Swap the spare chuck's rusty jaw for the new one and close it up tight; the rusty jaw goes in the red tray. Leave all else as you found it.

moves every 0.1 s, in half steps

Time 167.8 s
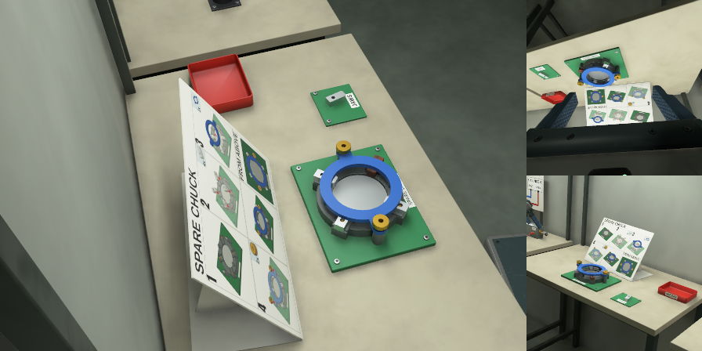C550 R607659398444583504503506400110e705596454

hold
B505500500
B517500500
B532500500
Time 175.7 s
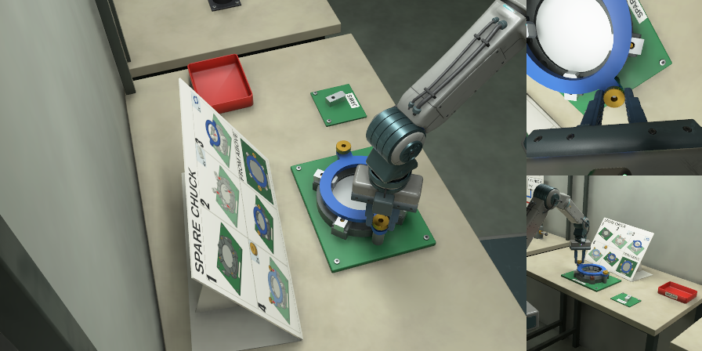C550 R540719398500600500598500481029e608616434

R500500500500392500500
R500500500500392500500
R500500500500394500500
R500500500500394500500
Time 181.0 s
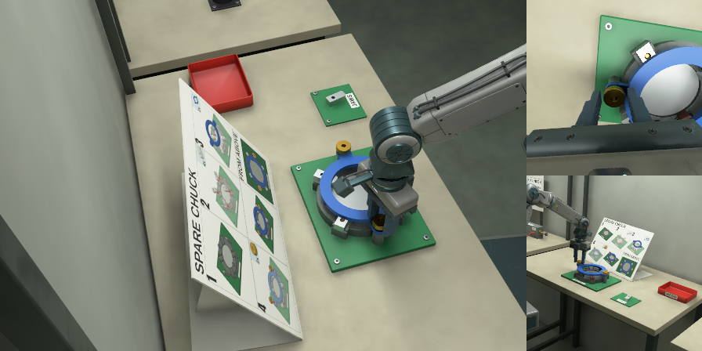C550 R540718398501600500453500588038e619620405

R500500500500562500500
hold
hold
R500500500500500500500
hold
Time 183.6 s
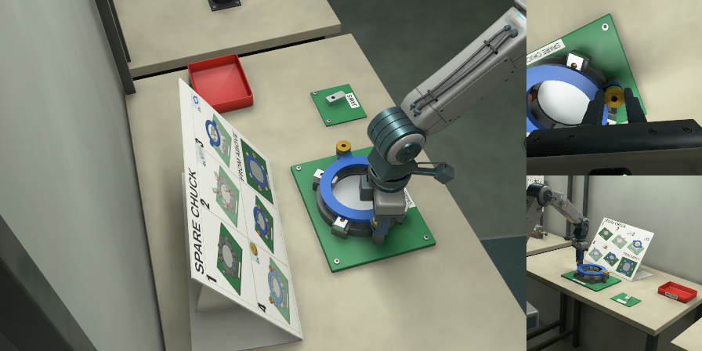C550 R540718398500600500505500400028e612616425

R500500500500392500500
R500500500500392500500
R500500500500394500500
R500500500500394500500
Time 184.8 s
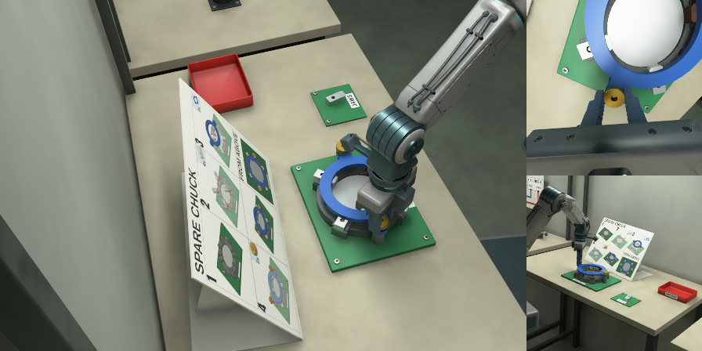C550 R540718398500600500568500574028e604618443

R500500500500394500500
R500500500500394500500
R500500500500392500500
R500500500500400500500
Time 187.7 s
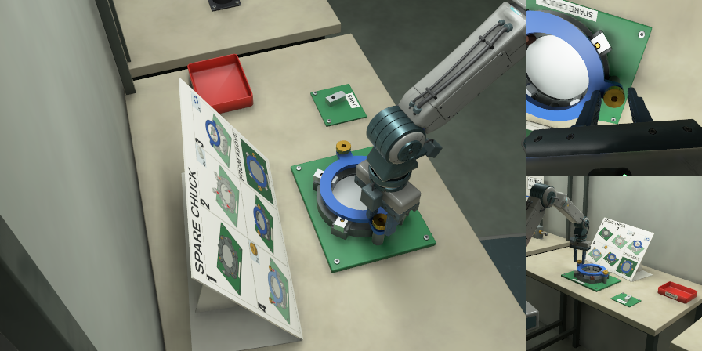C550 R540718398500600500548500412038e610616429

R500500500500606500500
R500500500500606500500
R500500500500608500500
R500500500500608500500
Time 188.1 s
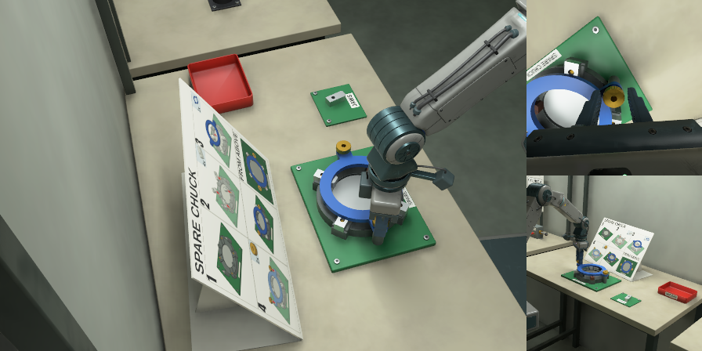C550 R540718398501600500469500405038e613616424

R500500502500606500500
R500500500500606500500
R500500500500608500500
R500500500500608500500
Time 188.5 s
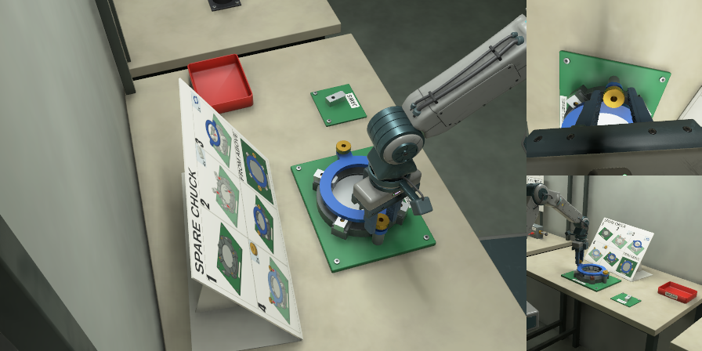C550 R540718398501600500410501457038e615616418

R502500501500606500500
R502500500500606500500
R500500500500608500500
R498500500500608500500e509510463
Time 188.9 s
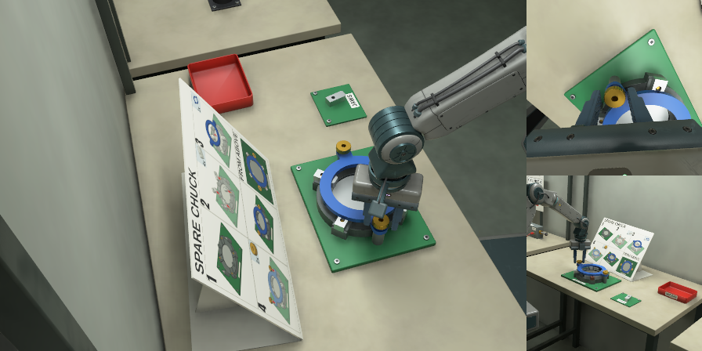C550 R540718398501600500407501536038e617618412

R500500500500606500500
R500500500500606500500
R500500502500608500500
R500500500500600500500
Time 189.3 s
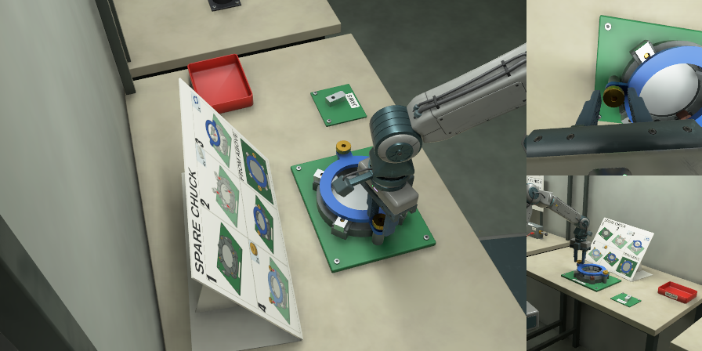C550 R540718398500600500462500593038e619620405

R501500498500562500500
R500500500
hold
hold
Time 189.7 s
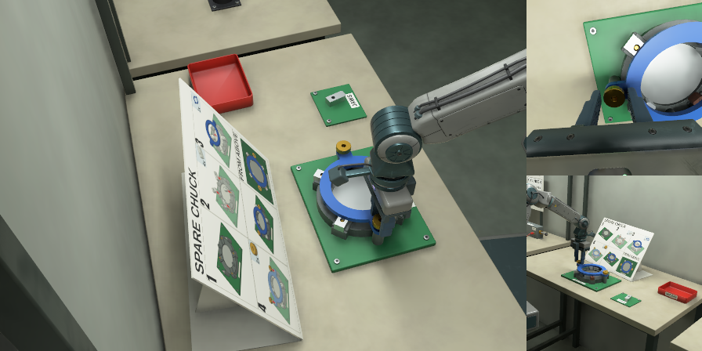C550 R540718398500600500479500598038e619621402

R500500500502500500462
hold
hold
hold
R500500500500492500500
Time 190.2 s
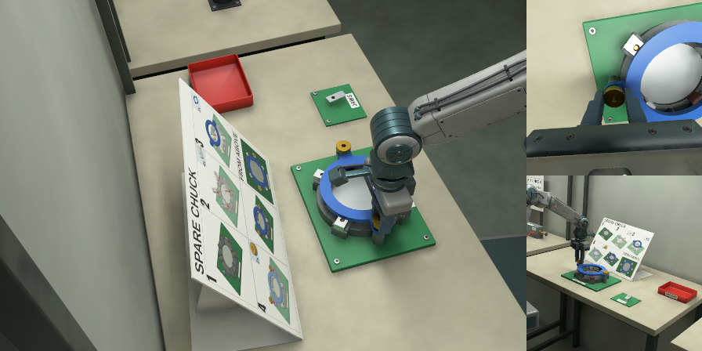C550 R540718398501600501479499598029e619621402

R500500500500454500500
R500500500500414500500
R500500500500396500500
R500500500500394500500
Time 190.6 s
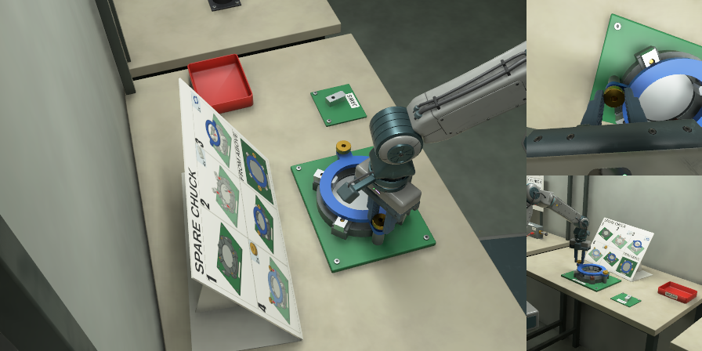C550 R540718398500600501432500573029e618619407

R500500500500392500500
R500500500500392500500
R500500500500394500500
R500500500500394500500
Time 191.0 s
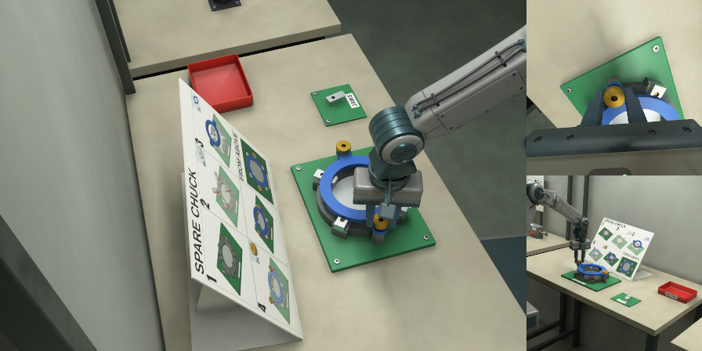C550 R540718398500600501401500511029e616617413

R500500500500392500500
R500500500500392500500
R500500500500392500500
R500500500500392500500
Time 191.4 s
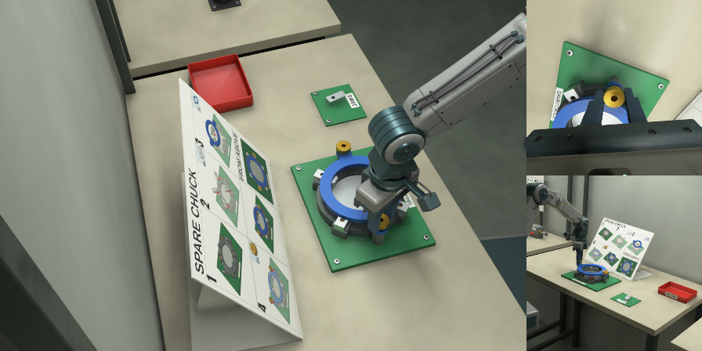C550 R540718398500600500431500428029e614616419

R500500500500394500500
R500500500500394500500
R500500500502392500500
R500500500502392500500
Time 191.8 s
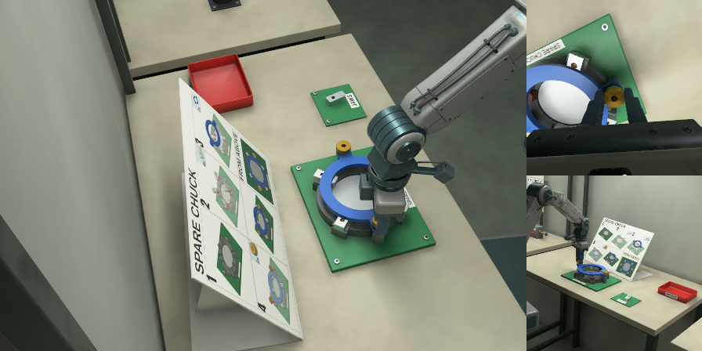C550 R540718398500600500495500400029e612615425

R500500500500394500500
R500500500500394500500
R500500500502392500500
R500500500502392500500
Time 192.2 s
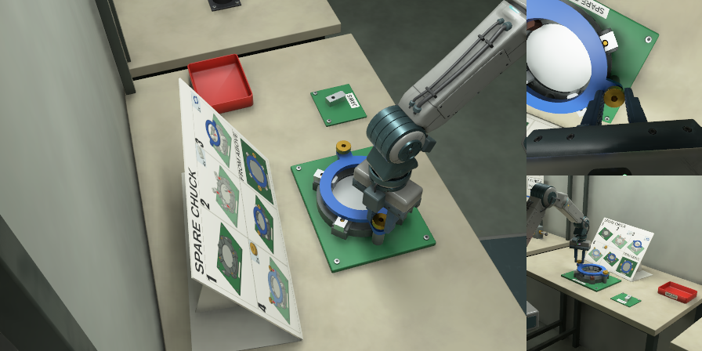C550 R540718398500600500576500435029e610616431

R500500500500392500500
R500500500500392500500
R500500500500394500500
R500500500500394500500
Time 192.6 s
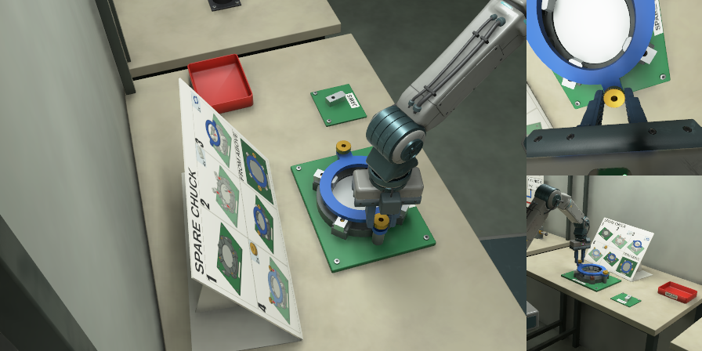C550 R540718398501600500599499511029e607617437

R500500500500392500500
R500500500500392500500
R500500500500394500500
R500500500500394500500
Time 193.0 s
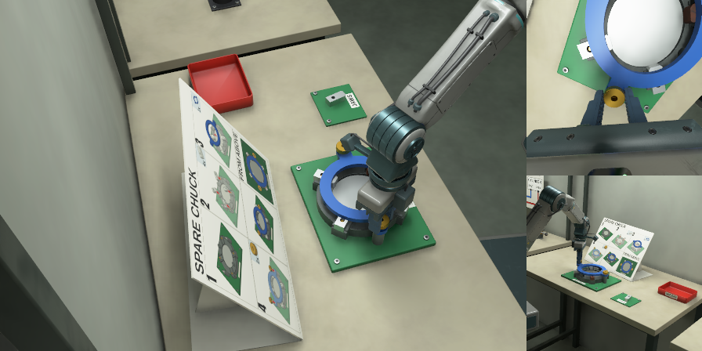C550 R540718398500600500568500574029e605618443

R500500500500392500500
R500500500500392500500
R500500500500392500500
R500500500500400500500
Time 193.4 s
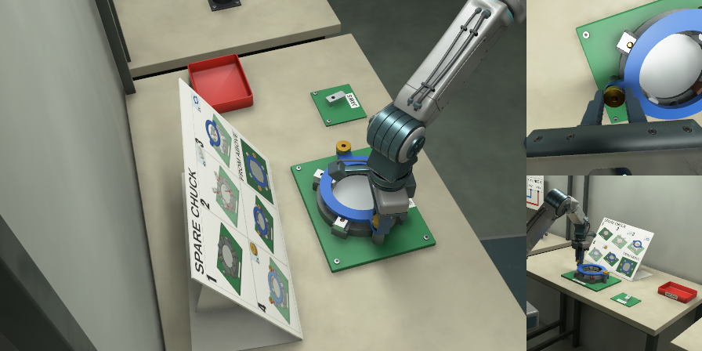C550 R540718398500600500482500598029e601621449

R500500500500438500500
hold
hold
hold
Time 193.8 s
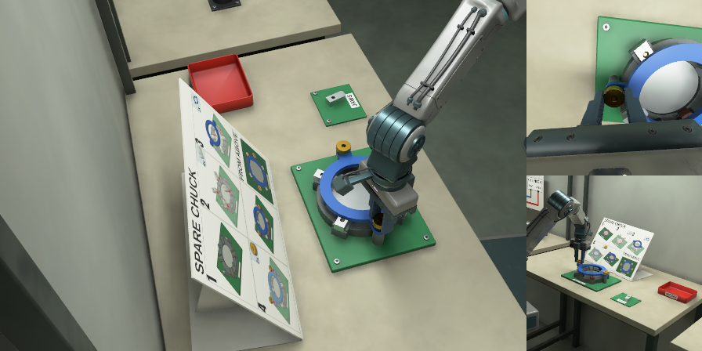C550 R540718398500600500456500590029e600622451

R500500500500500500510
R500500500500500500509
hold
hold
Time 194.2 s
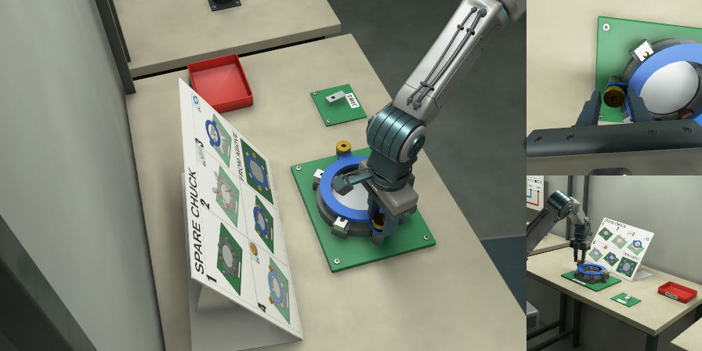C550 R540718398500600500456500590038e600622451

R500500500500524500500
R500500500500568500500
R500500500500598500500
R502498500500606500500
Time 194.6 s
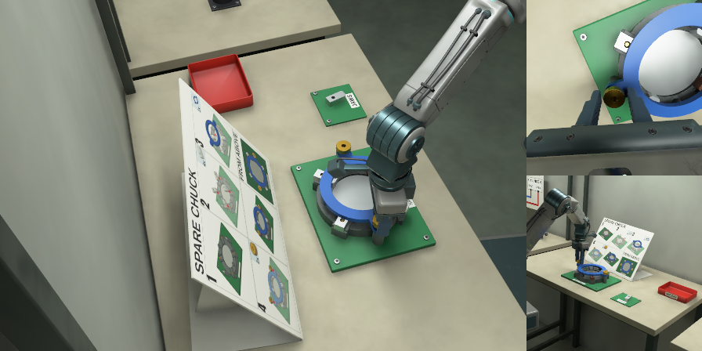C550 R540718398500600500499500600038e602620448

R500498500500606500500
R500500500500608500500
R500500500500608500500
R500500500500606500500
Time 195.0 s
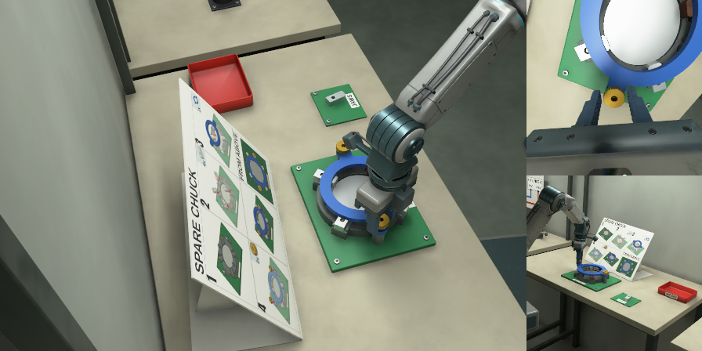C550 R540718398500600500579500562038e605618442

R500498500500606500500
R500500500502608500500
R500500500502608500500
R500500500500606500500
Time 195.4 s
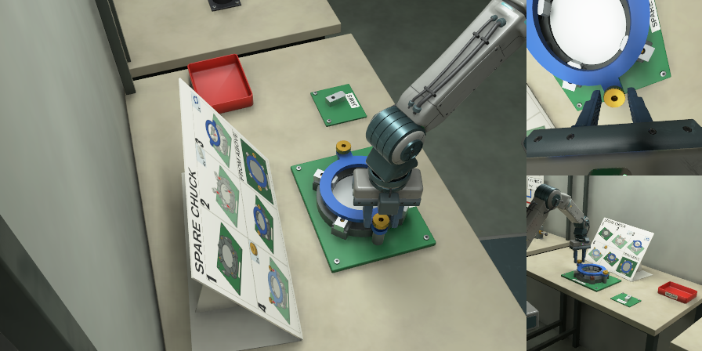C550 R540718398501600501600499495038e608616435

R500500502500606500500
R500500502500608500500
R500500500500608500500
R502500500500606500500
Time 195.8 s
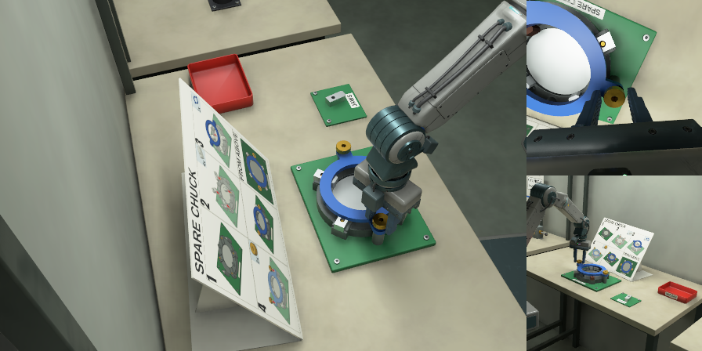C550 R540718398501600500557500418038e610616430

R500500500500606500500
R500500500500608500500
R500500500500608500500
R500500500500606500500
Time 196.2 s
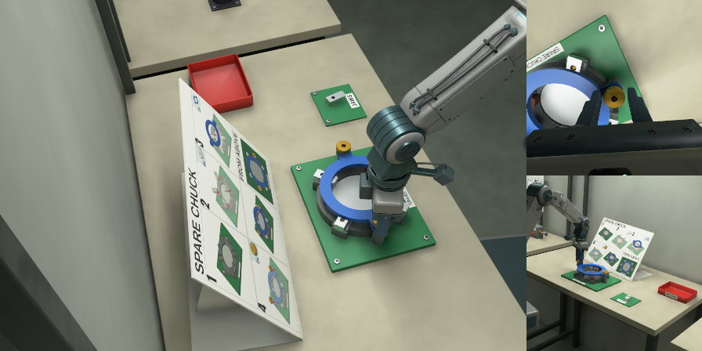C550 R540718398501600500479500402038e612616424

R500500500500606500500
R500500500500608500500
R500500500500608500500
R500500500500606500500
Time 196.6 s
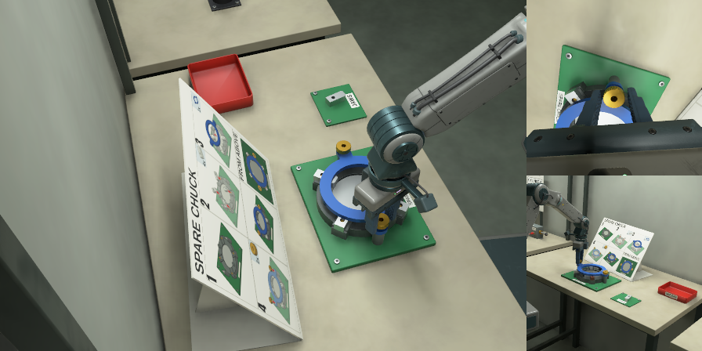C550 R540718398501600500415501448038e614616419

R500500500500606500500
R502500500500608500500
R500500500500608500500
R500500500500606500500
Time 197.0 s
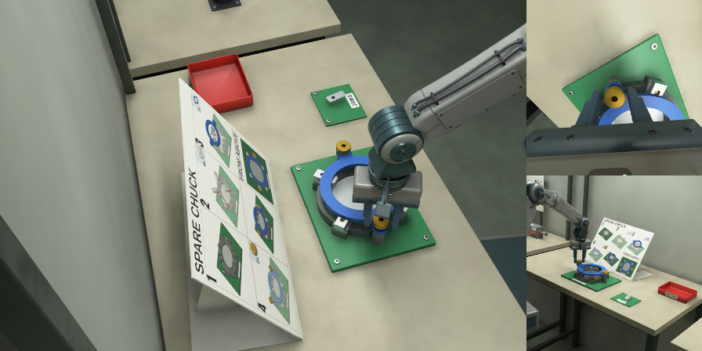C550 R540718398501600500404501527038e616617413

R500500500500606500500
R500500500500608500500e511512462
R500500500500608500500
R500500500502606500500
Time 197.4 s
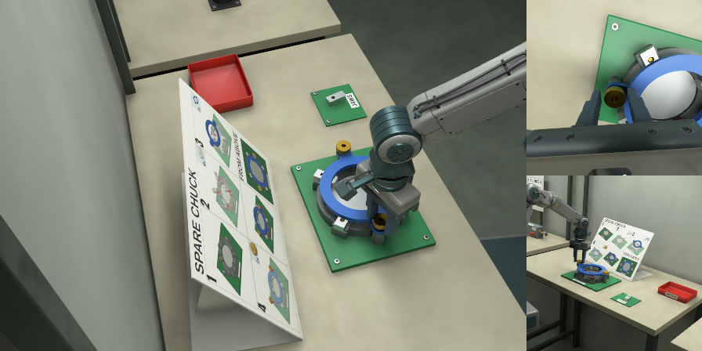C550 R540718398501600500445500583038e619620405

R500498502502582500500
R500500500500540500500
hold
R500500502
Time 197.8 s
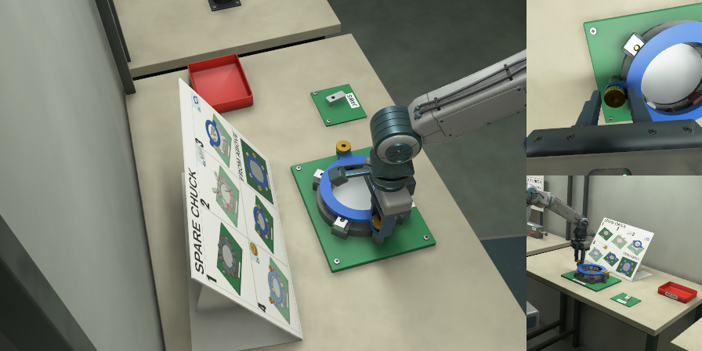C550 R540718398501600500480500598038e619621402

hold
R500500500500498500462
hold
R500500500500500500500
hold
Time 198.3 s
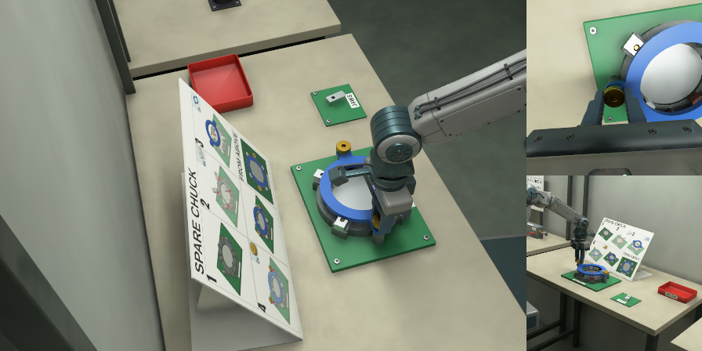C550 R540718398501600500479500598028e619621402

R500500500500476500500
R500500500500432500500
R500500500500402500500
R500500500500394500500
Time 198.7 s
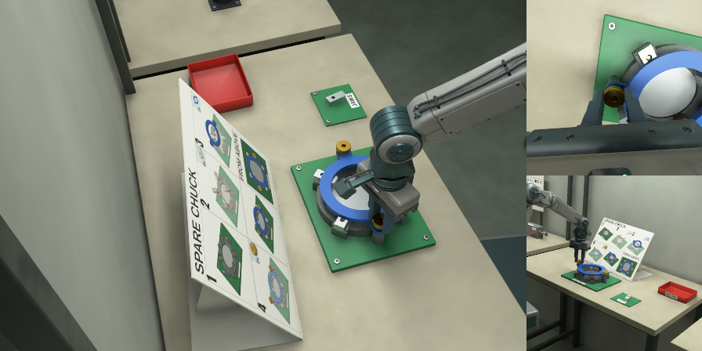C550 R540718398501600500440500580028e618619406

R500500500500394500500
R500500500500392500500
R500500500500392500500
R500500500500392500500
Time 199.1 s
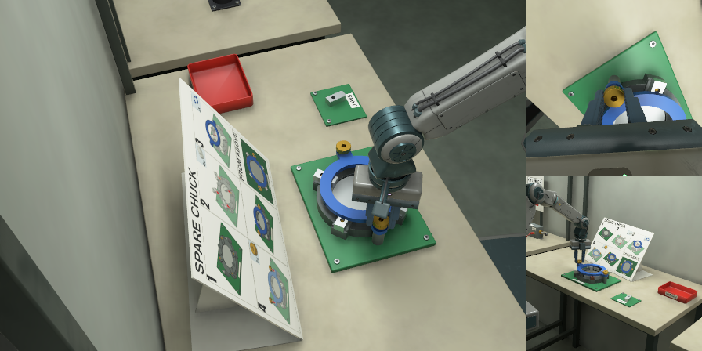C550 R540718398501600501401500511028e616617413

R500500500500394500500
R500500500500394500500
R500500500500392500500
R500500500500392500500
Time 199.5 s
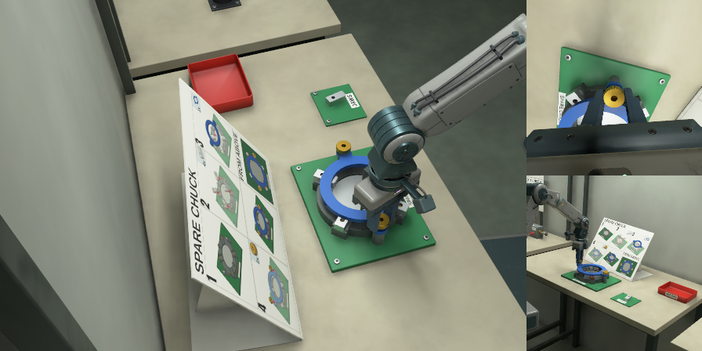C550 R540718398500600501418501443028e614616419

R500500500500394500500
R500498500500394500500
R502498500500392500500
R502498500500392500500
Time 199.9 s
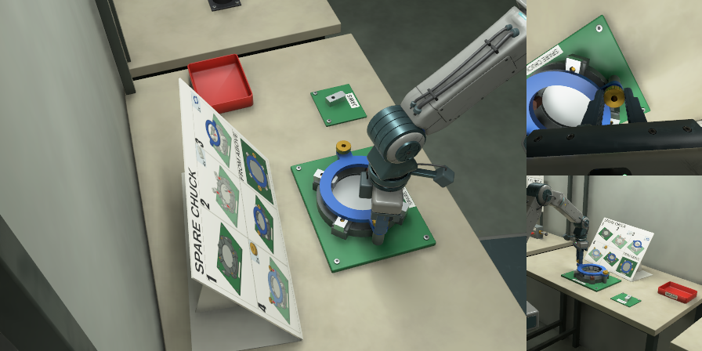C550 R540718398500600500485500401028e613615425

R502498500500392500500
R500498500500392500500
R500498500500394500500
R500496500500394500500
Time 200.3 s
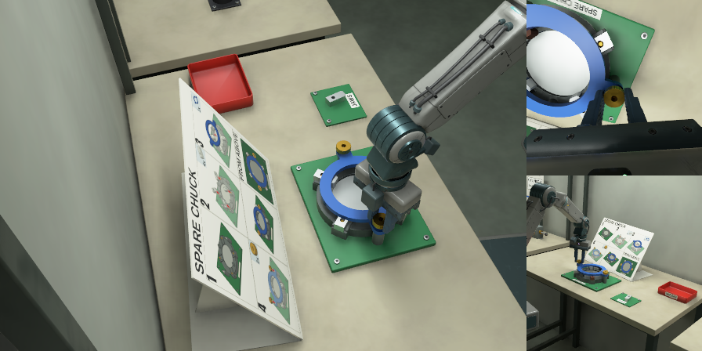C550 R540718398500600500562500421028e610616430

R500496500502392500500
R500496500500392500500
R500496500500392500500
R500496500500392500500
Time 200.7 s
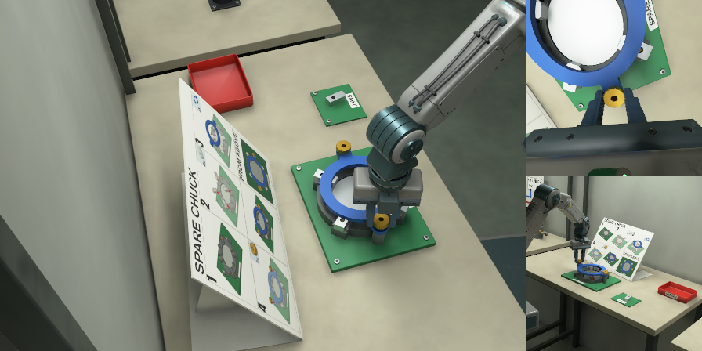C550 R540718398500600500600500491028e608616436

R500496500500394500500
R500494500500394500500
R500494500500392500500
R500494500500392500500
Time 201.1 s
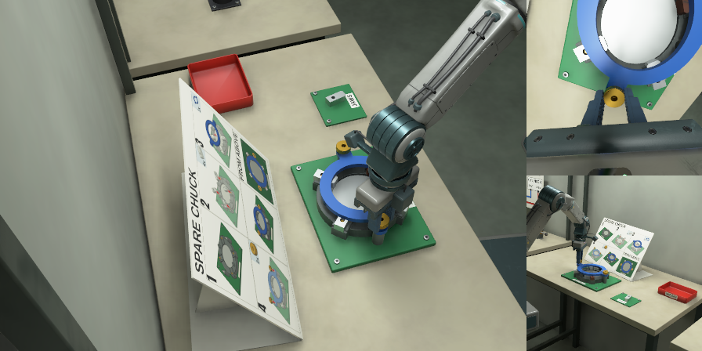C550 R540718398501600500575500566028e605618442

R500494500500394500500
R500494500500394500500
R500500502500392500500
R500502502500392500500
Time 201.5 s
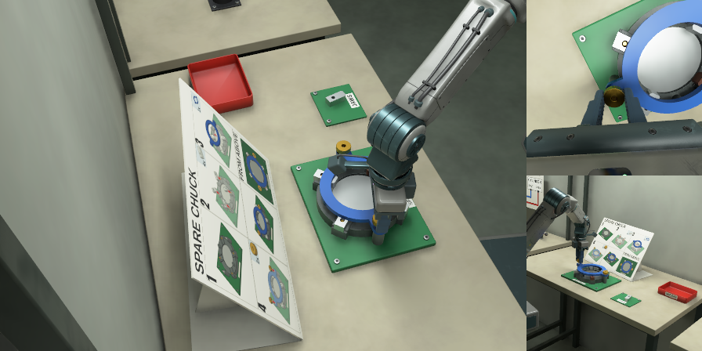C550 R540717398500600500503500600028e602620448

R500500502500418500500
R500500500500460500500
hold
hold
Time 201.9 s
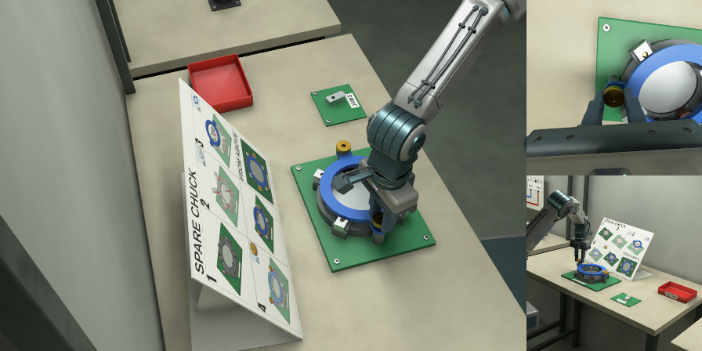C550 R540717398500600500456500590028e601622451

hold
R500492502500508500500
R501486506500520500500
R500486518500550500500
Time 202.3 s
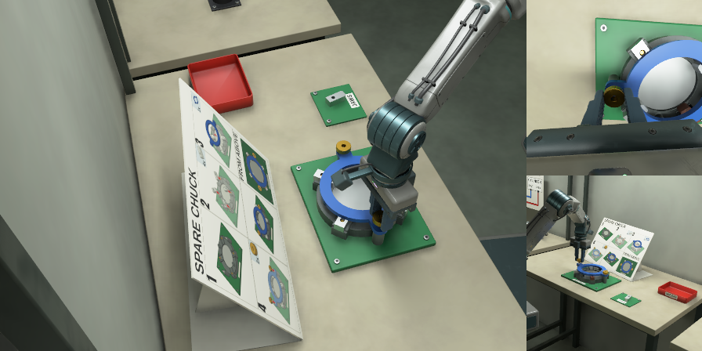C550 R540715399500600500462500593028e602621451

R499492529500578500500
R499496531500592500500
R499496529500594500500
R499498529500596500500
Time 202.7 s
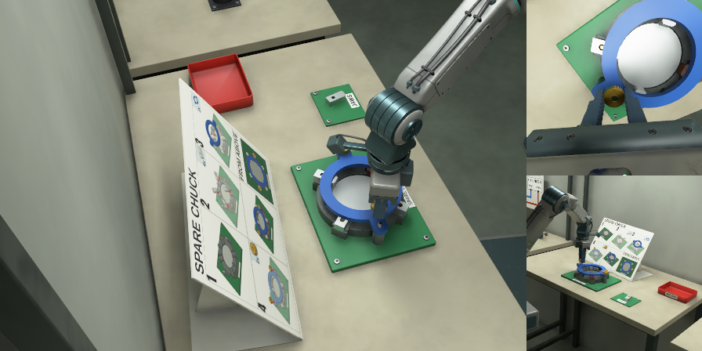C550 R540714405500600500526500596028e606617449

R498498527500598500500
R498500525500596500500
R498500525500596500500
R500500525500598500500
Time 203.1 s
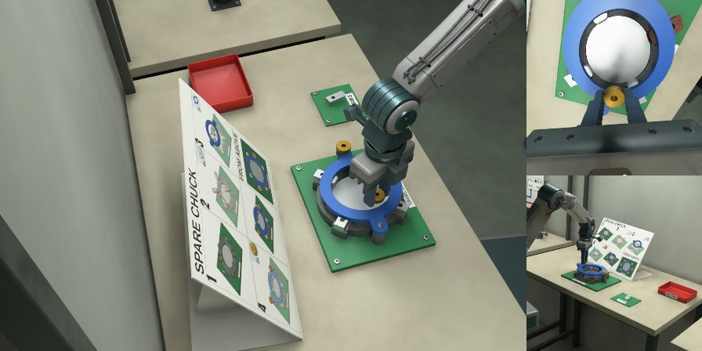C550 R540714411500600500584500554028e609614446

R500500525500598500500
R500502525500596500500
R498504525500596500500
R497508523500598500500
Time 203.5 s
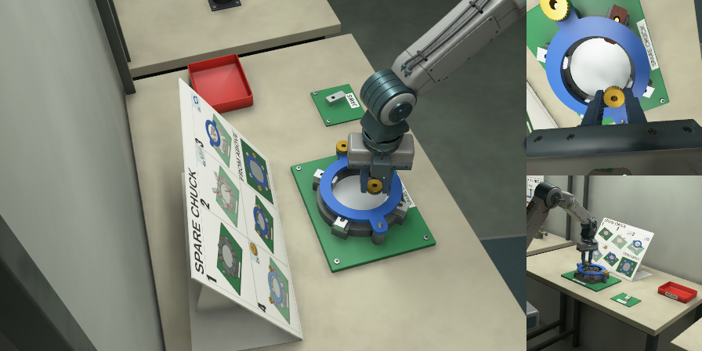C550 R539715416500600500598500482028e611613443

R499512521500598500500
R500516518500596500500
R500520518500596500500
R499528515500598500500
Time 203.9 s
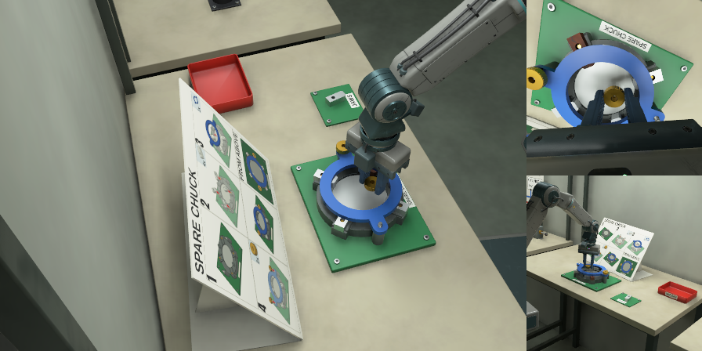C550 R539719421500600500561500421028e612613440

R498532509500592500500
R499534504500564500500
R500530502500534500500
R500520502500514500500
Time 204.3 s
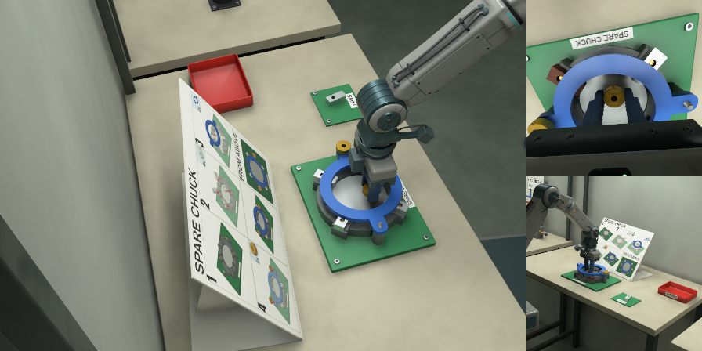C550 R539726422500600500515500401028e609615436

hold
R500502500
hold
hold
hold
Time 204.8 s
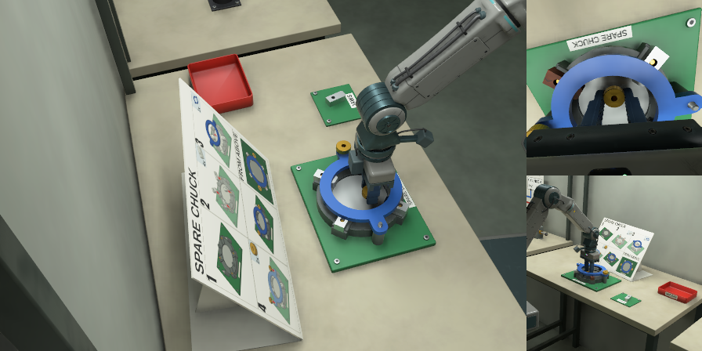C550 R539727422501600500514500401028e608616436

R500500500500500500512
hold
hold
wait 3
R502486500
